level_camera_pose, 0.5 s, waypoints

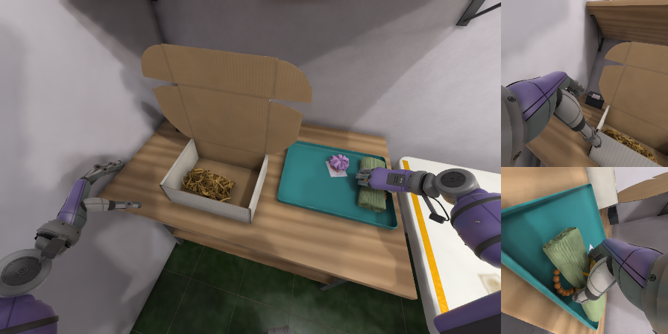R 408 550 366, 16 82 55, -96 0 28, 52, tips 14 7 125, 21 74 126, 4 74 125, -13 74 122. L -310 407 266, 58 50 64, 52 39 -76, 96, tips 15 12 123, 21 -106 124, 4 -106 125, -13 -107 122. Base. Head -9 52. Camera 1332, 0 78 62, 100 0 0
R602637342516582555404500528052t500500500i500500500m500500500r500500500 L422602316558550564552539424096t500500500i500500500m500500500r500500500 B500500500 E500500

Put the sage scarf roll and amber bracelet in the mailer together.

R602637342516582555404500528027t501518499i499490498m500494499r500493500 E501500
